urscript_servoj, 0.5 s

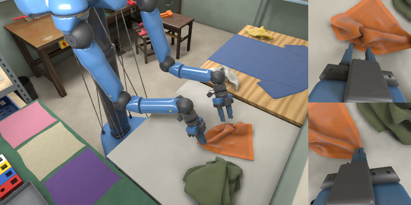R joints -21 15 90 -9 -75 16, 614 -49 190, 51 4 -86, 7 -100 0, 4. L joints 0 15 89 18 -71 -29, 647 155 197, 54 -29 -79, -47 -88 1, 40. Torso joints 660. Base. Camera 780 -615 1047, -44 53 -72, 79 61 -3
servoj([-0.3600, 0.2699, 1.5673, -0.1505, -1.3174, 0.2856]) # right
rq_move(245) # right
servoj([0.0086, 0.2635, 1.5530, 0.3160, -1.2404, -0.5084]) # left
rq_move(147) # left
set_torso([0.660])
set_base([0.000, 0.000, 0.0000])

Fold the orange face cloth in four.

servoj([-0.3603, 0.2697, 1.5677, -0.1517, -1.3180, 0.2884]) # right
rq_move(255) # right
servoj([0.0216, 0.3115, 1.3897, 0.4460, -1.1529, -0.7294]) # left
set_base([0.000, 0.000, -0.0001])
